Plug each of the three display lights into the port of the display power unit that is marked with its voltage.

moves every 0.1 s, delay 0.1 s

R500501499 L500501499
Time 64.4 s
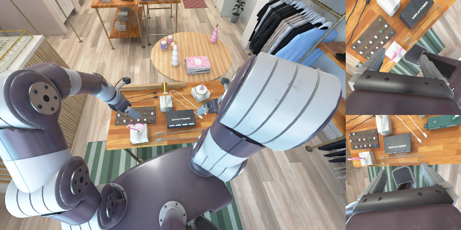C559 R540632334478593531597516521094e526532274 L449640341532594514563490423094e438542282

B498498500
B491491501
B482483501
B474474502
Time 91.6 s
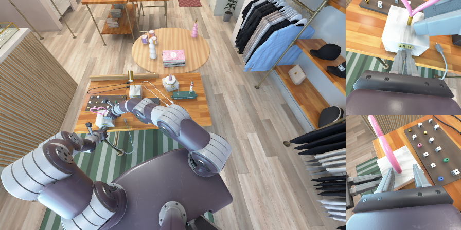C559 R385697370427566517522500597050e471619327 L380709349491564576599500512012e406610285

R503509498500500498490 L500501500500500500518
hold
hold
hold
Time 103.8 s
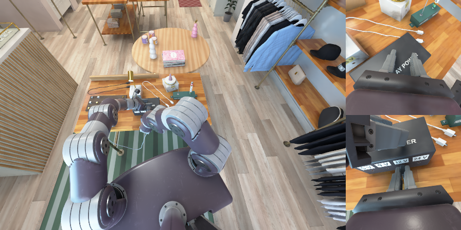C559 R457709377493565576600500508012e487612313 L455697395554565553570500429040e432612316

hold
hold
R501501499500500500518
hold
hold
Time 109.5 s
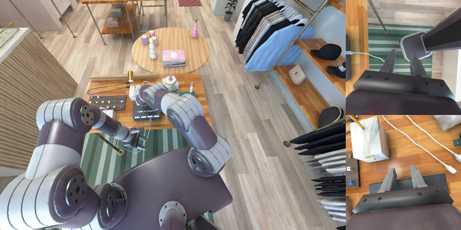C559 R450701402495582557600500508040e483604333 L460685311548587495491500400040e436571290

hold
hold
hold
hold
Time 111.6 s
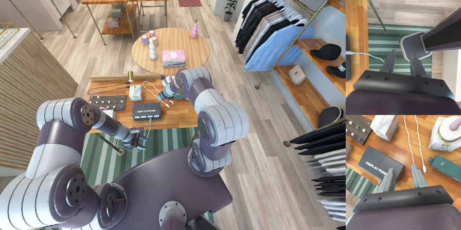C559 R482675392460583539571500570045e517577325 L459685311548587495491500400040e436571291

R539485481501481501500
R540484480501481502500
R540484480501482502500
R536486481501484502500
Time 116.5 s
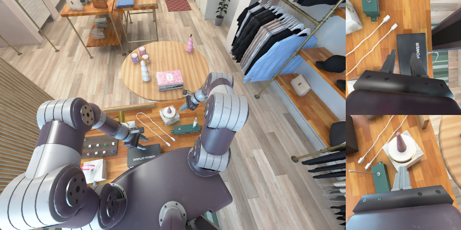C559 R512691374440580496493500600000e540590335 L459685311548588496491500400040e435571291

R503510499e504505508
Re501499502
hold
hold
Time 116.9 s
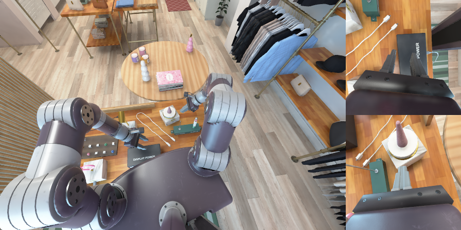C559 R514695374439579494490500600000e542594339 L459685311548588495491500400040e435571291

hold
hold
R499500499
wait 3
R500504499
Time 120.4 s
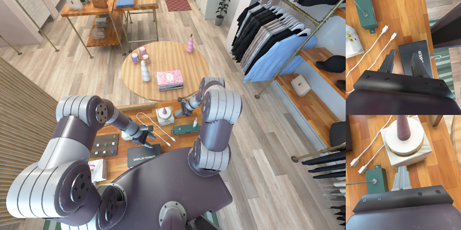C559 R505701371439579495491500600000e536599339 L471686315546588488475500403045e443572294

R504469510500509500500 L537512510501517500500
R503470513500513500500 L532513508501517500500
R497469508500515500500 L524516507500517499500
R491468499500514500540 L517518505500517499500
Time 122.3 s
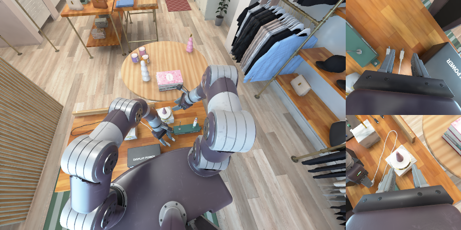C559 R501674372441578518528500596045e533573323 L490702322536588467433500426045e461593308

L498508500500500499487
L497516501
L497522501
L498525500501499500500
L499522499
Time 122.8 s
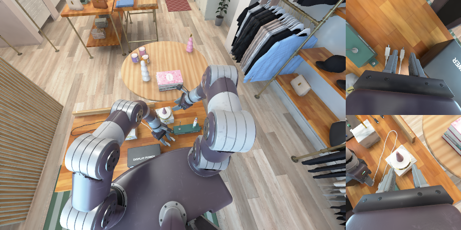C559 R501674372441579518528500596045e533573323 L489707322536587467433500426032e460598309

L499517499
L499512500
L499510499
L500506500
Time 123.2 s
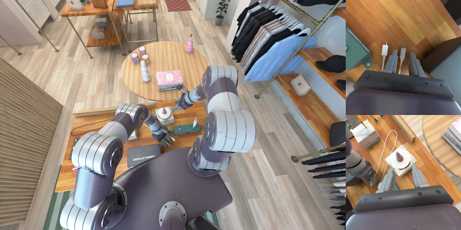C559 R501674372441578518528500596045e533572323 L488715322537587468433500426032e460604310

L500504499
hold
L500505499500500500468
hold
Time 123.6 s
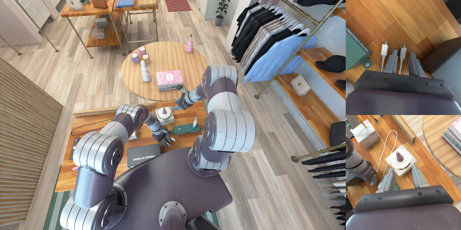C559 R501674372441578518528500596045e533573323 L488715323536587468433500426032e460605311

hold
hold
hold
hold
R500500499500500500485 L502495500501502500500
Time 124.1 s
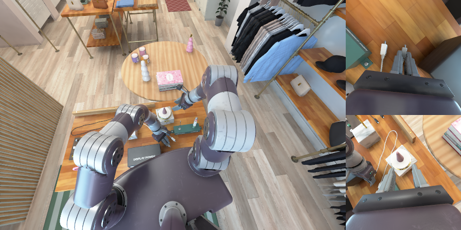C559 R501674372441579518528500596045e533573324 L488715323536587467433500426012e460605311

L501485500502505500500
R500500499 L499477500503510501500
L496476498503514501500
L495476499504517501500
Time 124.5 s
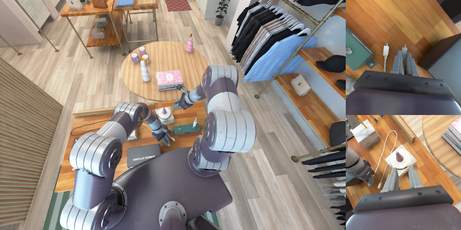C559 R501674372441579518528500596030e533572323 L488710323534588467428501431012e461600309

L495478499504519501500
L495481500504520501500
L495483500504520500500
L494484499504520500500
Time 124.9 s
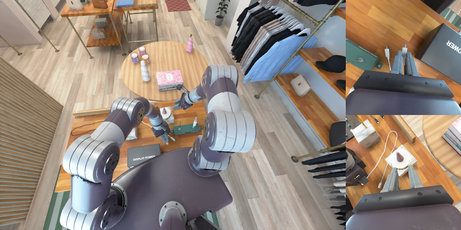C559 R501674372441579518528500596030e533572323 L486700323524591465412504452012e463591308

L494485499504519500500
L494486500503519500500
L494486500503519500500
L494487500504520500500
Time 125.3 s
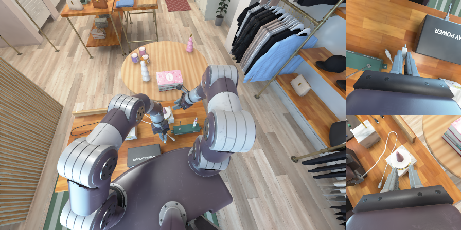C559 R501674372441579518528500596030e533572323 L484694323514593465402507479012e464585305

L494488500504520499500
L493489500503519499500
L493489500503519500500
L493489501503519500500
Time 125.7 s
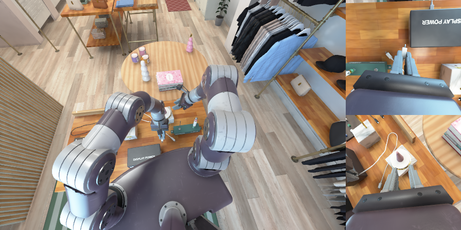C559 R501674372441579518528500596030e533572323 L481688324505594467401508508012e465581303

L493490500503520499500
L493490500503520499500
L493490500503519499500
L492491500503519500500
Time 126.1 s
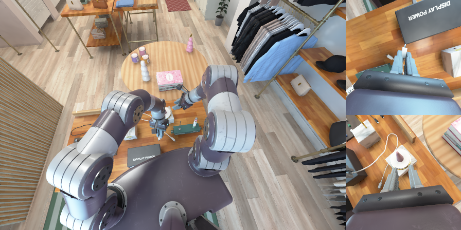C559 R501674372441579518528500596030e533572323 L478683324497596471407509536012e465576300

L492492500503520500500
L492493500503519500500
L491492500503519499500
L491493500503519499500
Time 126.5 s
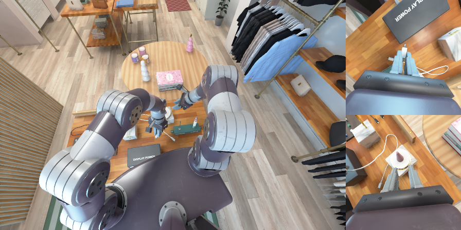C559 R501674372441579518528500596030e533572323 L475680325491597477421507561012e465572297

L491494500503520500500
L491494500504520500500
L490494501504519500500
L490495500503519500500
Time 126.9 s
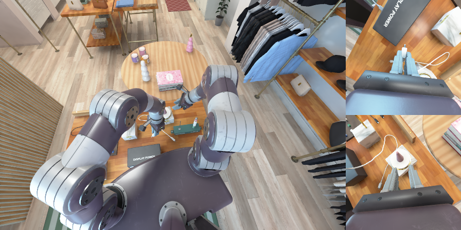C559 R501674372441579518528500596030e533572323 L472676326486598485442505581012e464568294

L490495500503519500500
L490496500504519500500
L489496500504519499500
L489497500504519499500
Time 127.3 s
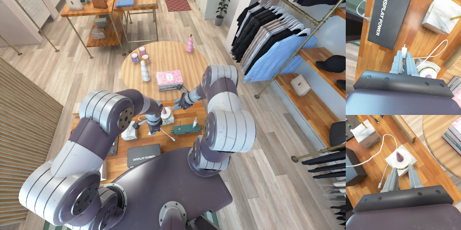C559 R501674372441579518528500596030e533572323 L468674326484598494467501594012e462564290

L489497500504519500500
L489497500504519500500
L489498500504520500500
L488499500504520499500
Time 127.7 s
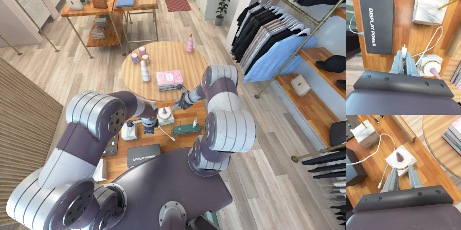C559 R501674372441579518528500596030e533572323 L463673327484599503494496600012e459561287

L488499500504519499500
L488499500504519499500
L488500500505519499500
L488500499505519499500
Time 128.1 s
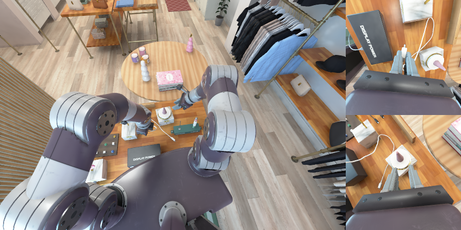C559 R501674372441578518528500596030e533572323 L458672327489599513523490597012e455558284

L487501499504519500500
L487502499504518500500
L486503499504518499500
L486503498505519499500
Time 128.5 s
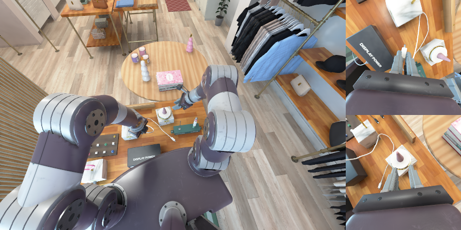C559 R501674372441578518528500596030e533572323 L453672327494598521548484586012e451556282

L485505498505519500500
L484506498505519501500
L484506497505518501500
L490504497503511500500
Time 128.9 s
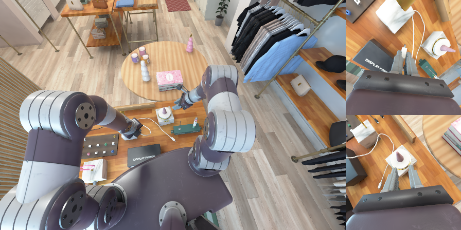C559 R501674372441579518528500596030e533572323 L447673327502596528570479568012e445556284

L497502498501504500500
L500502499
hold
L499502498500501500500
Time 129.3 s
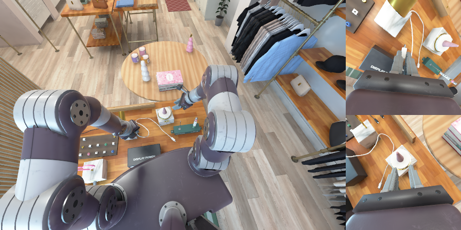C559 R501674372441579518528500596030e533572323 L445674327505595530577477560012e443556285

L492505498503507501500
R498500499 L484510497505514502500
R490497498500499501500 L479513496507518504500
R479493498500497502500 L478515496508517505500
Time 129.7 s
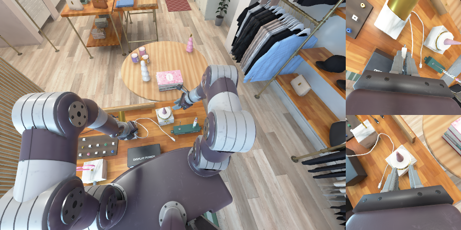C559 R501674372441578518528500596030e533572323 L442676326507594532583476551012e440558284

R467492498500495504500 L476519496510516506500
R457493498501493505500 L476523495511514507500
R448497497501491506500 L478528494511511507500
R444500494501490506500 L482529493509508507500e488526496
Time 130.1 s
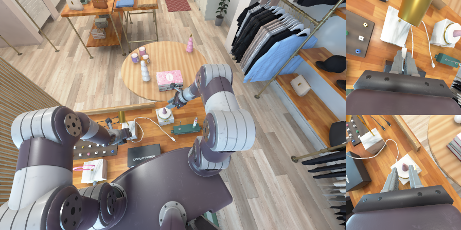C559 R489671372436576514522501598030e528572324 L432684325509590543594478526012e433567280

R443505488501489506500 L488526493506505505500
R446509482501489505500 L493521494503502503500
R449512474501490504500 L497512496e494506507
R453515468501491503500e486504498 Le497499506
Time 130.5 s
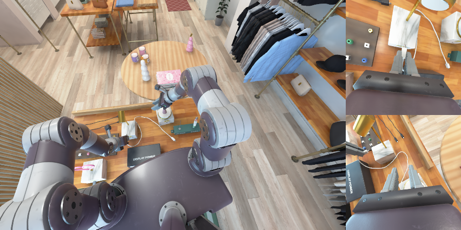C559 R466671367430571504507501600030e518576325 L427693323507586550597482516012e429577279

R455516465500491503500
R456517465500492503500
R456518464500492502500 L501501499
R459518466500493502500
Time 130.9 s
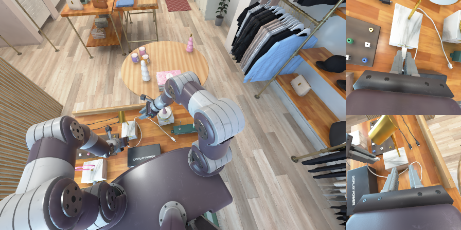C559 R449677356428569496495500600030e507582324 L427695322507586550597483517012e428578281

R463518470500494502500
R469516475501495501500
R476513484501496501500
R482511491
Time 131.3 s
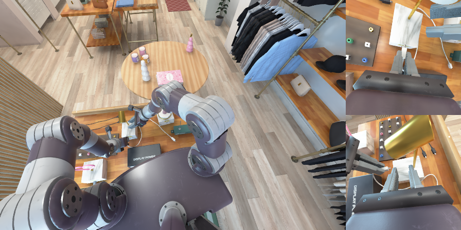C559 R431685342427568489485500599030e497589321 L427695322507586550597483517012e428578281

R491507497500499501500
R498504499
hold
hold
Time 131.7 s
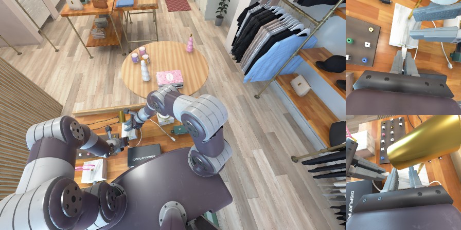C559 R426688340427567488483500599030e494592320 L427695322507586550597482517012e428578281

hold
hold
L501501500
R501501500 L502501501
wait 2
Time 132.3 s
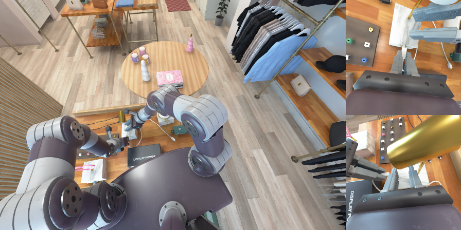C559 R426688340427567488483499599030e494592320 L427695323507586550597482516012e428578282

R501501499
hold
L501504498
L502509497
L502515496501500500500e497509507
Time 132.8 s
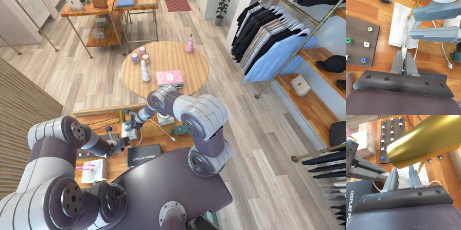C559 R426688340427567488483499599030e494593320 L428696322507586550597482516012e428579282

L502522497
L501524498e495518512
L501523499
L500520499e496514511
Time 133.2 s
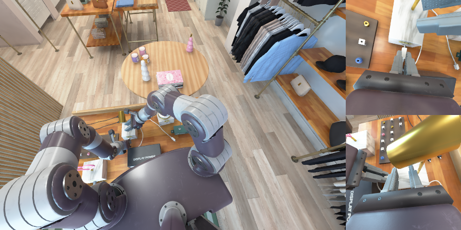C559 R426688340427567488483499599030e494592320 L428704321507586551597482516012e427586286

L501515499
L501510499
hold
hold
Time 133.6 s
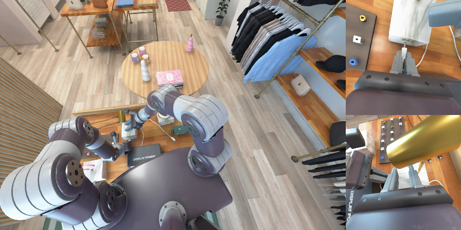C559 R426688340427567488483499599030e494592320 L428709321507586551597482516012e425592289

hold
R502506501
R504511502
R505517503 L501502500
R505519504499500500500 L501502501500500501500
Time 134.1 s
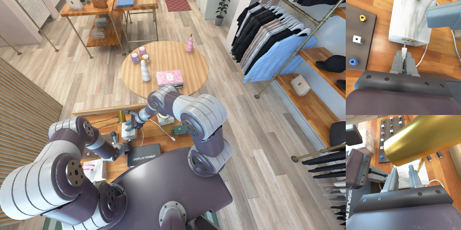C559 R426690341427567488483499599030e494594321 L428709322507586551597482516012e425592289

R504517503
R502513501
R501511500 L501501500
R501510499 L500501501
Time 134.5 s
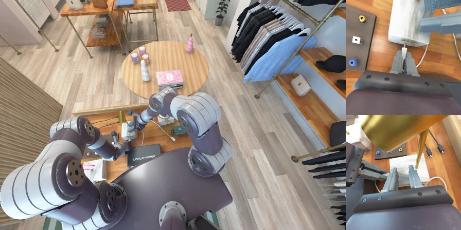C559 R428696342427567487483501598030e493600323 L428709322507586551597483516012e426592289

R502510499 L500501503
R502513498 L500501505
R502514498 L499501505
L499502504
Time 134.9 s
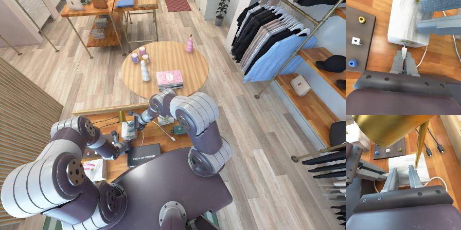C559 R427697343426565487483500599030e493602325 L428709324506586551597483516012e426592291

L499502504
L499501504
hold
L499501503500500500500
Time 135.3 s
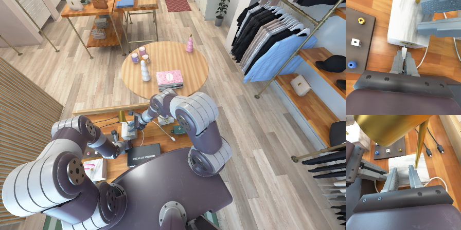C559 R427697344425565487483500599030e493602325 L428710325507586550597483516012e426593292

hold
hold
L499501506
R502515497 L499501508
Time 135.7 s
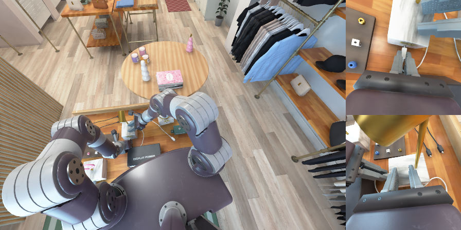C559 R427697344425565487483500599030e493602325 L427710325507586550597483517012e425592291

L499501510
R502516497 L498501513
L498501514
L498501514
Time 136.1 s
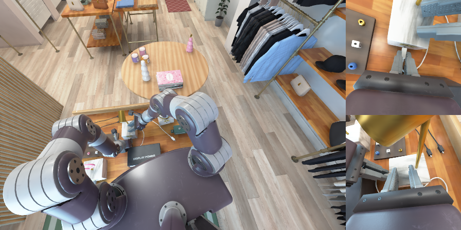C559 R427697344425565487483500599030e493602326 L427710326506587549597483517012e426592293

L498502513502501500500
hold
hold
hold
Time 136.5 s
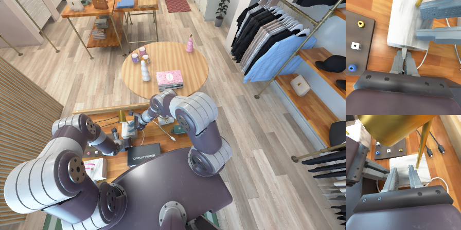C559 R427697344425565487483500599030e493602327 L427710328507587549597483516012e425592294

R502513499e502503493 L499501508e501498501
R502511499 L500501503e501496498
R501510499 L501500500e501496496
R501509498 L501500498e501496496
